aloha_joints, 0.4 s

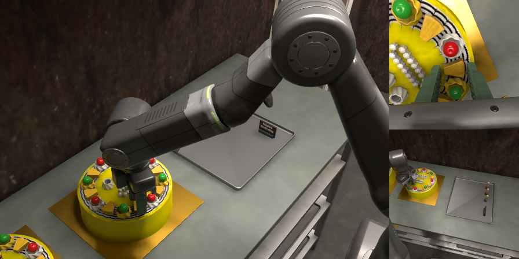R joints -23 48 75 0 57 144, 605 156 99, 0 0 -100, -86 51 0, 35. Torso joints 438. Base. Camera 206 617 813, 38 -67 -64, -85 -52 3
[-0.395, 0.840, 1.308, -0.002, 0.995, 2.505, 0.32, 0.438, 0.000, 0.000, 0.000]

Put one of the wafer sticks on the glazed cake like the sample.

[-0.318, 0.760, 1.329, -0.004, 1.055, 2.255, 0.18, 0.438, 0.000, 0.000, 0.000]
